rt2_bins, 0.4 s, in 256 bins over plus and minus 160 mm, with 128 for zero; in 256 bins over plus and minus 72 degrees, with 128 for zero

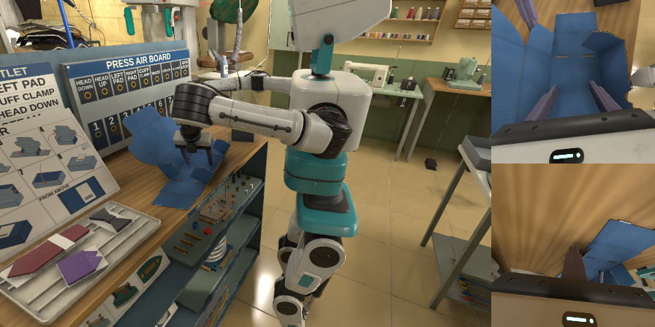R 572 -184 27, -4 61 -79, -100 -7 0, 0. L 474 -33 19, 6 -48 -88, -99 -11 0, 79. Base. Camera 142 832 525, 14 -86 -49, -98 -18 3

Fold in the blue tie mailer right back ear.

0 90 140 144 128 128 107 255 128 128 128 128 128 128 96 128 128 128
